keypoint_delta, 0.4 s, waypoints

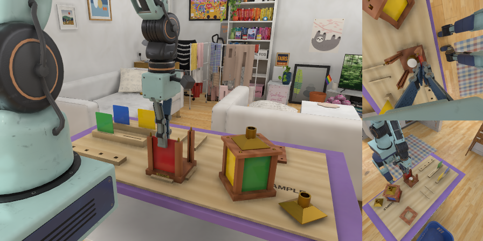R -46 283 623, 0 100 0, -42 0 -91, 2. Base. Camera 406, 0 34 94, 100 0 0

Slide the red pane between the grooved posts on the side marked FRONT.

R500505500509499518491499481
